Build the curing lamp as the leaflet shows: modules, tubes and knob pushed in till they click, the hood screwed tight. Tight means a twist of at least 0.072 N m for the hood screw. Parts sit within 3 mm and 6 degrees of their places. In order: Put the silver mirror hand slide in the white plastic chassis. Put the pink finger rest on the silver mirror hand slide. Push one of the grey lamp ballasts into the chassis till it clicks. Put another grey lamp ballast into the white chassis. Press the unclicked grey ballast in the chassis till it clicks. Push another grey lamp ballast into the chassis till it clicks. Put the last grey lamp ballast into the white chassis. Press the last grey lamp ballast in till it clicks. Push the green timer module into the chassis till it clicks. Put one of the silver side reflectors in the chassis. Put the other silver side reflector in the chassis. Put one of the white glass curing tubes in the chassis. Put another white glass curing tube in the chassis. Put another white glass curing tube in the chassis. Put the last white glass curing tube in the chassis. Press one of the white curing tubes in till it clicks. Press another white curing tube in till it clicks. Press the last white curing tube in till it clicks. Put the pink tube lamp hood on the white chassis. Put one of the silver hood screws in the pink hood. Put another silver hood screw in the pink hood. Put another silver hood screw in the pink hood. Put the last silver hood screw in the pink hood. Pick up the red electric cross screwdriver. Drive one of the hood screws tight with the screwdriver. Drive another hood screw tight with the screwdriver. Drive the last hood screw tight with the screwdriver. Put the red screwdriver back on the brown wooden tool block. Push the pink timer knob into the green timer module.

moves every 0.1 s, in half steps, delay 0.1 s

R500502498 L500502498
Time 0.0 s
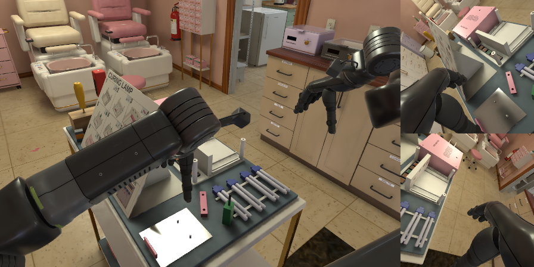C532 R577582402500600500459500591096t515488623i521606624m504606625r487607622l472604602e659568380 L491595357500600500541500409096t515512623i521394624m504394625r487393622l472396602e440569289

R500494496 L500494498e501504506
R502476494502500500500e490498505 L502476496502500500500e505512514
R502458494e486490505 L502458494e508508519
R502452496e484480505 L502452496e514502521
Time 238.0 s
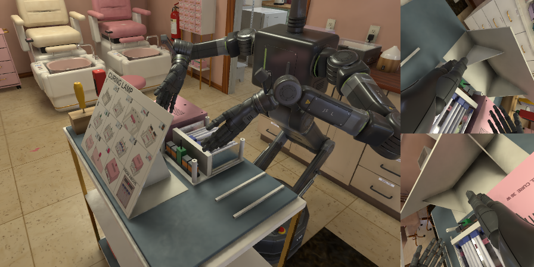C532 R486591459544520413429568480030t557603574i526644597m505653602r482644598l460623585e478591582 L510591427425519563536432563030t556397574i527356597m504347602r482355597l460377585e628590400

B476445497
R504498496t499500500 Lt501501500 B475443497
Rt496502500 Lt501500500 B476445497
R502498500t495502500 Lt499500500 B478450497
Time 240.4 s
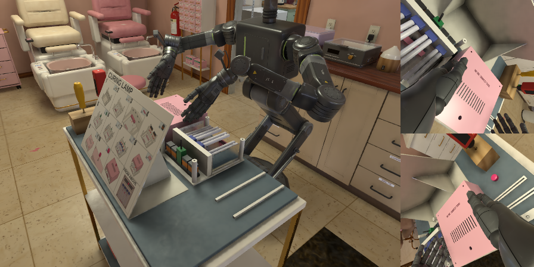C532 R470599512543520412429568481030t555604574i526644596m505653602r482645597l460623585e469594635 L491601483421530554526436572030t556396574i527356597m504347602r482355597l460377585e606594449

R502520502 L499510508
R500520502 L497512508
R500516502 L495512508
R502512500 L495512508r500501501
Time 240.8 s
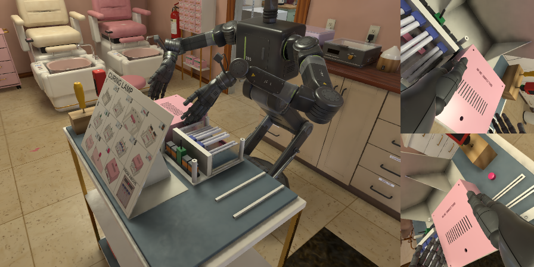C532 R470604512543520412429568481030t555604574i526644596m505653602r482645597l460623585e470596636 L491604483421530554525436573031t556396574i527356597m504346601r482354597l460377585e605595449

R504508496 L497510508m500502502
R509504491 L499510508504504502500r500501501
R516500481 L501504510511512507500m500503503r500502501
R522498474 L503498510517518511500m499503504
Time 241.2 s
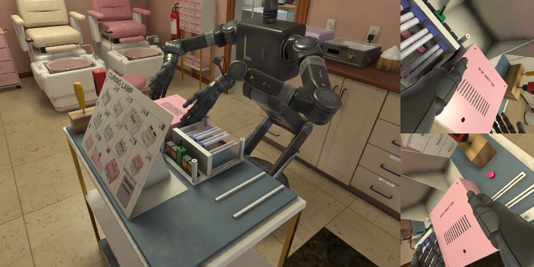C532 R471606511543520412429568481030t555604574i526644596m505653602r482645597l460623585e470598635 L490607484421530554526436573031t556396574i527356597m505345600r482354596l460377585e605597450

R518498477 L501496510515518511500r500502502
R515494485r500499502 L499492512r499502502
R507474493i500499502m500496505r501499502e493484491 L493474517508506505500i499501502
R498454500496492498500m501495506r501498503e490474499 L488454525508502505500m498507508
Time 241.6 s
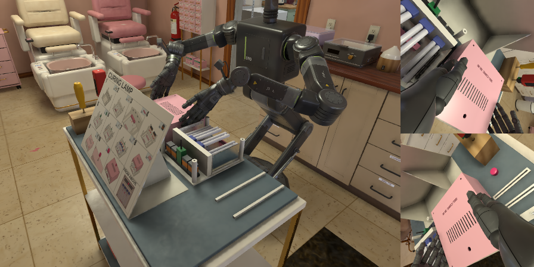C532 R474606508541522411428567483032t555604574i527645595m504657597r482647594l460623585e469599630 L491606485425523562534434566033t556396574i528356596m505342597r483352593l460377585e608597450

R485450507496478498500i500499501m501493508r501496505 L487450537506490504500r501504505e466490499
R475462510496466498500 L488462549504476504500i500501500m500508510
R465474507496458498500m502494508r502495507 L485476557506468504500m501509510r501504506l500501501
R463486505496456496500m502493508r502494507l501499501 L479486556506464504500m501510511r502505507e419550533
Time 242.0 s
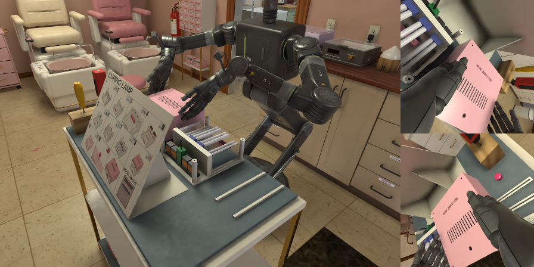C532 R468599510553523418431568475031t555604574i527642599m503658596r481648593l460623584e467592631 L489599490417523552525433570032t556396574i526358599m503342596r481352593l460377584e599596451

R466490499496454496500i500502497m502492509r502493508l501499502 L477492554505464506500m501511512e405570554
R468492497496454496500m502491510r502492509 L476492552505464506500i500498497m501512514r502507509e402576570
R472492494496454496500i500503496m501489512 L474492552505464506500i500497496m501513514r502508509e398582590
R475490492496454496500i500503495m501489513r502492509l501497503 L472492552505464506500m501511512r502509510e400584610
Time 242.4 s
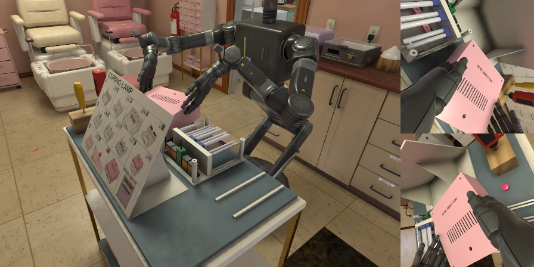C532 R460598512571523434440569460031t555604574i527641600m504657597r482648594l460623585e466592626 L485598497407523529506432573031t556396574i526359600m504343597r481353594l460377585e584606459

R477494490496454496500i500503495m501488513r502491510l501496504 L470496550505464508500m501513514r502508509e410576621
R481496488497454494500i500503494m501488513l500497502 L468498545503466508500i500498497r502507508e424558618
R493510489497462494500i500503494r502491509l499500499 L473510538503474508500m501514514e454548598
R505522490497472494500i500503493m502489512r502491509l499502498 L480522526503484508500r502509509e486542569
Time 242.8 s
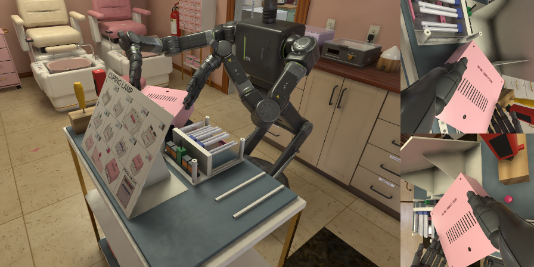C532 R451599512588524459455570444030t555604574i527642599m504656599r482646596l461621587e466588607 L480599505403523500483431571030t556396574i526359600m504344599r482353596l460377585e563622486

R515530493i500504493l499502498 L487528515m501515515e509536537
R517526493i499503493m502488513l500501499 L493524507501502510500m501515515e521532518
R506516497i499500499m501487514r502491510 L506512502i501497496e527532512
R494500499497492492500i500500501m501486514r502491510 L520498500i501496495m501515515e529532516
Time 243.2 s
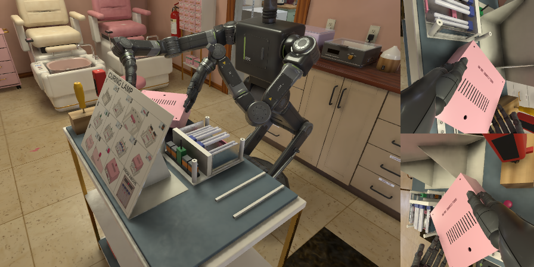C532 R449604512590525464458569441032t555604574i527646592m505655600r483645596l460623585e466589603 L479605507403523493478431569029t556396574i527360601m505346601r483356598l460377585e564628492

R484492501i501501501m500487513r501492509 L528490496i500496494e528534520
R480480502i500500502m500490509r501495505 L531480495m500512510e520526522
R486458501i500497504m500492507r501495504 L522460496m501507506r499497497
R496442502m500494505r499504496 L512444497i500498497m500503502r499494494
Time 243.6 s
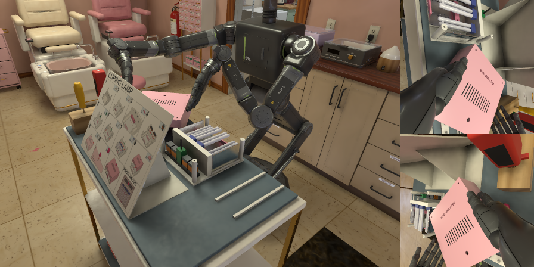C532 R445603512591522466461570440027t555604574i527646593m505645610r484637606l460623585e467586598 L484604506402521494481430569024t556396574i527358600m505356612r484362604l460377585e567632496

R502440500m500498502r498507493 L504442498m500498498r499494494
R502452500500500500500m500509492r498508492 L504454496500502502500m500491491e472488518
R509474507498512500500m500512488 L507474487500512502500m500491492e499504508
R519490518496522502500m500510490 L512490477500522502500m500492492
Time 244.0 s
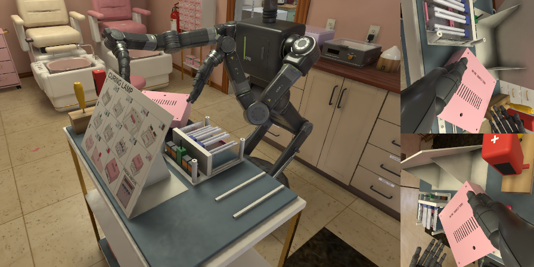C532 R444592512592521466462570440026t555604574i527643597m505646610r482644599l460623585e466581598 L485593506402520497484430570026t555396574i527359600m505353608r483356598l460377585e562629498

R528500528496532502500r500501499 L515498467500532502500m500495495
R534498531496538504500 L515500463500538502500
R541500532494546503500 L514502455498544502500e564504433
R550502530494550505500 L510502449498550502500e572490414
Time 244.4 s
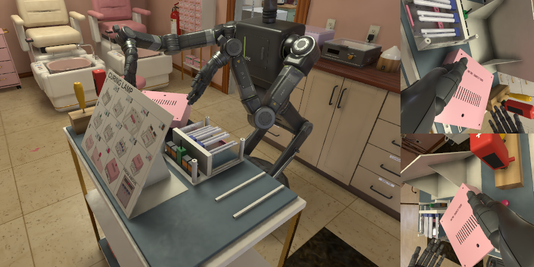C532 R448592516583522448449568447029t555604574i527643597m505653602r482645598l460623585e465588617 L487592501403519516498430571029t555396574i527359600m505347602r483355598l460377585e569632493

R560502527494554505500 L513502447497536486500e541468423
R566502522494556505500 L514504453491512465500e491448445
R569502518492554505500 L513506461486496453500e462434457
R567504510494552505500 L511510465486492451500e466424451
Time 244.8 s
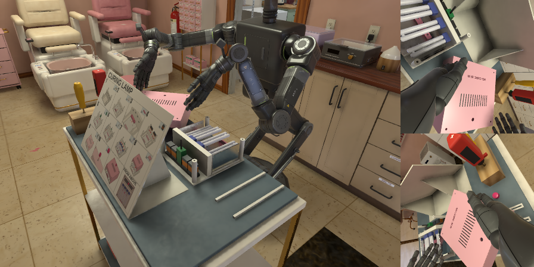C532 R458593520556522420429563468029t555604574i527643597m505653602r482645597l460623585e469589640 L490594491412529537508431572029t555396574i527359600m505347602r483355598l460377585e577626478

R566504502495552508500 L509510465486492451500e486396427
R569502494495556510500 L511510461484490448500e502360408
R567500486495558510500e494568409 L514512457482490446500e507340416
R564500479495558510500e503594366 L514512455485490445500e499342442
